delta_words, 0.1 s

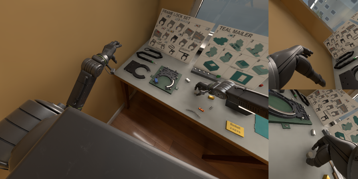R 422 567 344, 0 100 0, 7 0 100, 19, tips 12 17 104, 13 61 105, 5 37 63, -9 33 55, -18 33 50. L -96 370 483, 28 71 64, -28 70 -65, 81, tips 13 10 103, 18 -89 104, 3 -90 105, -11 -90 102, -24 -88 86. Base. Camera 1367, 0 84 54, 100 0 0

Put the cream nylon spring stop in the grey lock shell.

R left 1 down 2 close 1t500500500i500500500m500501500r500500500l501500500 L right 0 tipaway 0t500500500 B500500500
